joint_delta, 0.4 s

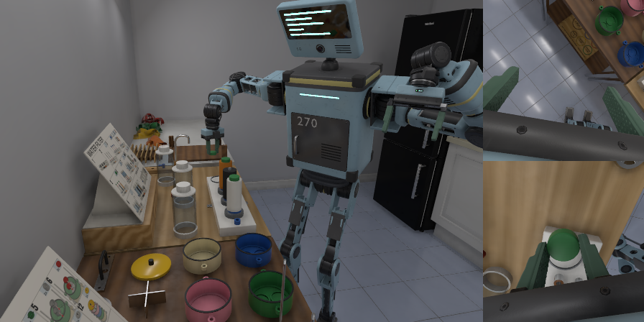R joints 86 113 -98 129 -100 68 -57, 200 -515 164, 1 -1 -100, -97 26 -1, 39. L joints 79 71 -27 122 -93 110 -138, 395 392 456, 44 -1 -90, 0 -100 1, 110. Torso joints 501. Base. Camera 1313 535 654, -75 -58 -33, -62 79 1

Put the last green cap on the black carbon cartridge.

R518368594556528609679494 L500500500500500500500500 B500500500
